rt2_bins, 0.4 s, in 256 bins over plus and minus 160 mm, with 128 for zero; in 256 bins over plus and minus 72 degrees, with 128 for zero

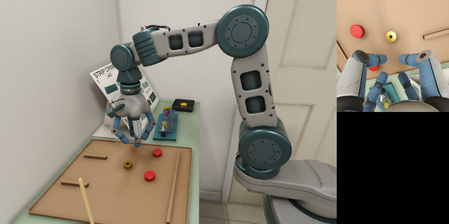R 591 -58 881, 0 0 -100, 54 -84 0, 42, tips 0 -30 158, 30 0 157, 0 30 157, -30 0 158. Base. Camera 377 440 1232, 18 -88 -44, -98 -20 0

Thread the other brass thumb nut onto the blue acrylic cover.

0 133 168 109 128 128 168 188 128 128 128 128 128 128 128 128 128 128 128 128 128 128 128
